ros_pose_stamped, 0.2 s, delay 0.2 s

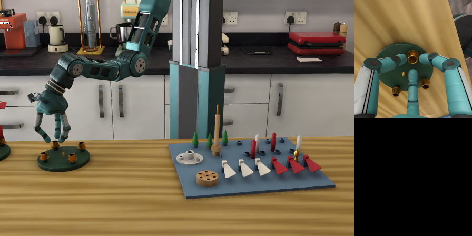R 579 6 59, 0 -1 -100, -97 25 -1, 29, tips 0 -23 152, 20 11 152, -20 11 152. Base. Camera 1216 1168 600, -68 -65 -35, -69 72 1
pose: {position: {x: 0.5794, y: 0.0057, z: 0.0588}, orientation: {x: 0.611, y: -0.791, z: 0.006, w: 0.003}}
gripper: {position: 0.0287}
thumb: {thumb_x: 0.0000, thumb_y: -0.0228, thumb_z: 0.1520}
index: {index_x: 0.0196, index_y: 0.0113, index_z: 0.1522}
middle: {middle_x: -0.0196, middle_y: 0.0113, middle_z: 0.1520}
base: {forward: 0.0000, left: 0.0000, turn_left: 0.000}

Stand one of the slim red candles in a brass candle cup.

pose: {position: {x: 0.5532, y: 0.0816, z: 0.0861}, orientation: {x: 0.637, y: -0.771, z: 0.003, w: 0.002}}
gripper: {position: 0.0306}
thumb: {thumb_x: 0.0000, thumb_y: -0.0237, thumb_z: 0.1520}
index: {index_x: 0.0204, index_y: 0.0122, index_z: 0.1522}
middle: {middle_x: -0.0198, middle_y: 0.0111, middle_z: 0.1520}
